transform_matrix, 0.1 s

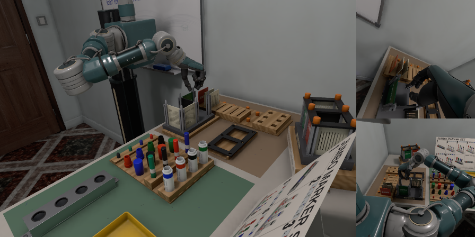R 474 -38 160, 2 4 -100, 35 94 5, 15, tips 15 32 125, 24 62 126, 6 62 125, -10 41 65, -21 39 59. Base. Camera 1071 -715 490, -64 62 -46, 72 69 -8
matrix: -0.936 0.351 0.015 0.474 0.351 0.935 0.044 -0.038 0.001 0.046 -0.999 0.160; gripper: 0.015; thumb: 0.015 0.032 0.125; index: 0.024 0.062 0.126; middle: 0.006 0.062 0.125; ring: -0.010 0.041 0.065; little: -0.021 0.039 0.059
base: 0.000 0.000 0.000

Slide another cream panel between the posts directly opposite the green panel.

matrix: -0.861 0.508 0.017 0.474 0.509 0.860 0.034 -0.019 0.003 0.038 -0.999 0.156
